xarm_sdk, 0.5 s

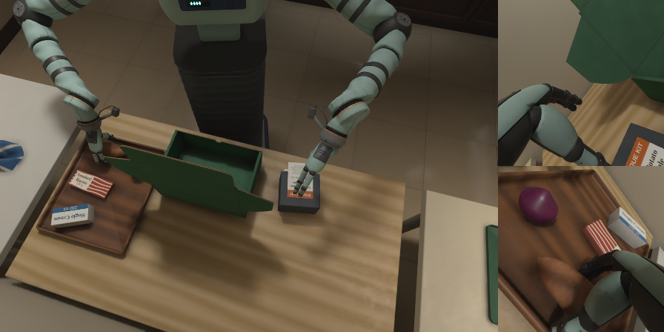R 369 -387 30, -21 4 -98, 96 -19 -21, 68, tips 13 -1 104, 18 79 105, 3 80 105. L 555 239 194, 22 -14 -97, -82 51 -26, 81, tips 13 10 103, 20 -89 104, 5 -89 105. Base. Camera 818 98 903, -39 -1 -92, 2 100 -2
right.set_servo_cartesian([368.7, -386.6, 29.6, -167.8, 0.1, 78.9])
right.set_gripper_position(719)
right.move_thumb(12.8, -1.3, 104.4)
right.move_index(18.0, 79.2, 105.2)
right.move_middle(3.4, 79.9, 104.8)
left.set_servo_cartesian([555.3, 238.9, 194.4, -165.0, -0.1, -121.9])
left.set_gripper_position(850)
left.move_thumb(12.7, 10.4, 103.3)
left.move_index(19.9, -88.9, 104.3)
left.move_middle(5.3, -89.5, 105.3)
base.move(0.0, 0.0, 0.0)

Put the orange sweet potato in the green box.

right.set_servo_cartesian([368.8, -387.3, 29.1, -167.9, 0.2, 78.9])
right.set_gripper_position(419)
right.move_thumb(12.9, 13.8, 104.5)
right.move_index(18.0, 64.1, 105.2)
right.move_middle(3.5, 64.6, 104.9)
left.set_servo_cartesian([555.1, 238.9, 194.5, -165.0, -0.1, -121.9])
left.move_thumb(12.7, 10.3, 103.3)
left.move_index(20.0, -89.0, 104.3)
left.move_middle(4.9, -89.5, 105.3)
base.move(0.0, 0.1, 0.0)
